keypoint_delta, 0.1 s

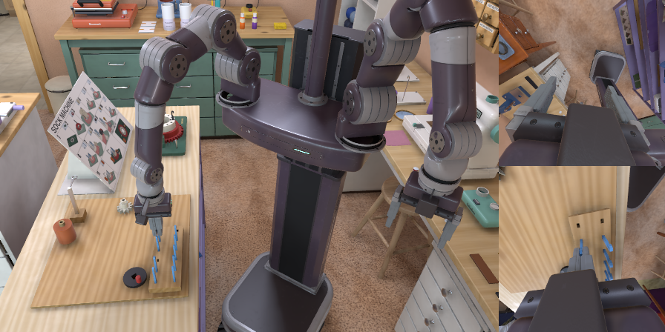R -240 834 756, 0 100 0, 99 0 10, 4. L 359 584 544, 0 100 0, -85 0 53, 94. Base. Camera 1738, 2 62 79, 100 -3 0

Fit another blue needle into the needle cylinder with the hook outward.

R500493500505501500496501499 L500500500500500500500500500 B500500500
